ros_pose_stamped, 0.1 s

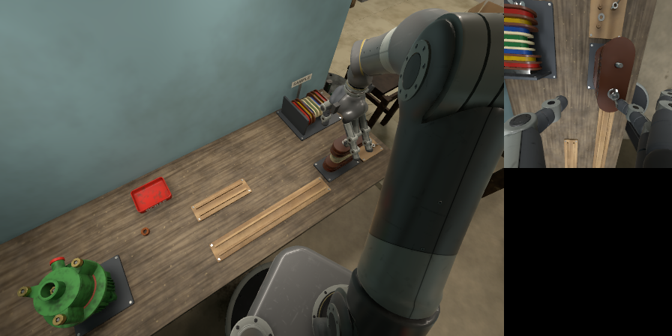R 598 188 201, 0 0 -100, -47 -88 0, 87, tips 0 -49 176, 30 123 159, 0 61 178, -30 125 157. Base. Head 29 60. Camera -2 187 847, 44 24 -87, 49 -87 0
pose: {position: {x: 0.5976, y: 0.1884, z: 0.2009}, orientation: {x: 0.970, y: -0.244, z: -0.001, w: 0.002}}
gripper: {position: 0.0868}
thumb: {thumb_x: 0.0000, thumb_y: -0.0490, thumb_z: 0.1760}
index: {index_x: 0.0303, index_y: 0.1227, index_z: 0.1588}
middle: {middle_x: 0.0000, middle_y: 0.0612, middle_z: 0.1778}
ring: {ring_x: -0.0303, ring_y: 0.1246, ring_z: 0.1568}
base: {forward: 0.0000, left: 0.0000, turn_left: 0.000}
head: {pan: 0.507, tilt: 1.049}

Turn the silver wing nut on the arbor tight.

pose: {position: {x: 0.5976, y: 0.1956, z: 0.2018}, orientation: {x: 0.969, y: -0.248, z: -0.001, w: 0.000}}
gripper: {position: 0.0701}
thumb: {thumb_x: 0.0000, thumb_y: -0.0488, thumb_z: 0.1757}
index: {index_x: 0.0303, index_y: 0.1258, index_z: 0.1557}
middle: {middle_x: 0.0000, middle_y: 0.0271, middle_z: 0.1748}
ring: {ring_x: -0.0303, ring_y: 0.1247, ring_z: 0.1567}
